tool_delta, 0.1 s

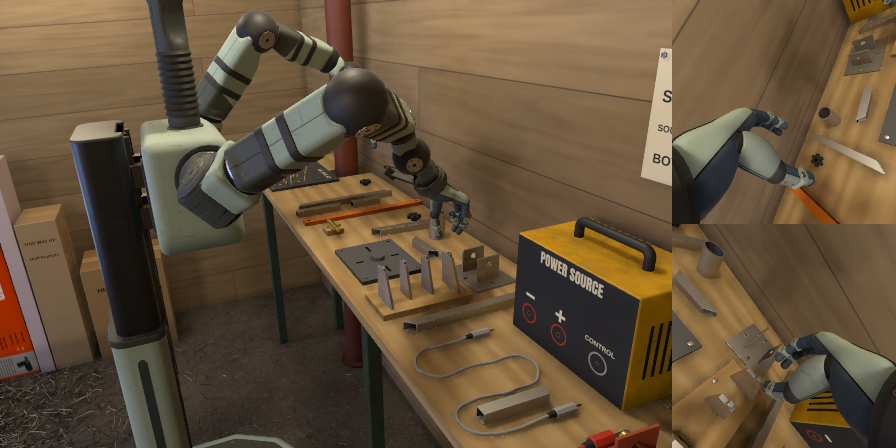R 204 432 1016, 0 100 0, 90 0 44, 29, tips 13 18 105, 20 60 105, 5 60 105, -8 34 56. L 121 332 1376, 0 100 0, -99 0 12, 67, tips 13 0 105, 20 -79 105, 5 -79 105, -8 -34 56. Base. Camera 572, -2 37 93, 100 6 0

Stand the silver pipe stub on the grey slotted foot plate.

R496500526500500500501t500500500i500501500m500500500r500500500 L516466531501500507501t500500500i500500500m500500500r500500500 B500500500
